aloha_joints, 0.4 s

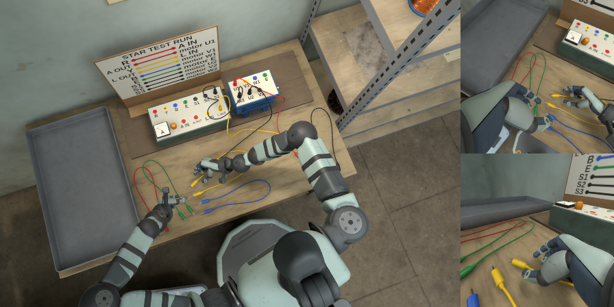R joints 84 16 37 89 -20 16 -26, 485 51 852, -17 69 -71, 97 24 0, 17, tips 13 19 104, 12 60 105, 6 36 62, -8 34 55. L joints 134 45 31 128 31 2 44, 428 150 1010, -7 -75 -65, -56 -51 65, 18, tips 12 -18 104, 13 -61 105, 6 -36 62, -8 -34 55. Torso joints 813. Base. Camera 206 81 2268, 20 -13 -97, -54 -84 0
[2.333, 0.778, 0.536, 2.235, 0.538, 0.029, 0.763, 0.22, 0.012, -0.018, 0.104, 0.013, -0.061, 0.105, 0.006, -0.036, 0.062, -0.008, -0.034, 0.055, 1.468, 0.282, 0.646, 1.549, -0.357, 0.278, -0.453, 0.21, 0.013, 0.019, 0.104, 0.012, 0.060, 0.105, 0.006, 0.036, 0.062, -0.008, 0.034, 0.055, 0.813, 0.000, 0.000, 0.000]

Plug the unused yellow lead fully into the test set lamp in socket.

[2.330, 0.777, 0.536, 2.235, 0.537, 0.032, 0.763, 0.22, 0.012, -0.018, 0.104, 0.013, -0.061, 0.105, 0.006, -0.036, 0.062, -0.008, -0.033, 0.055, 1.402, 0.227, 0.687, 1.479, -0.332, 0.308, -0.453, 0.12, 0.013, 0.021, 0.104, 0.013, 0.057, 0.105, 0.005, 0.036, 0.062, -0.008, 0.034, 0.056, 0.814, 0.000, 0.000, 0.000]
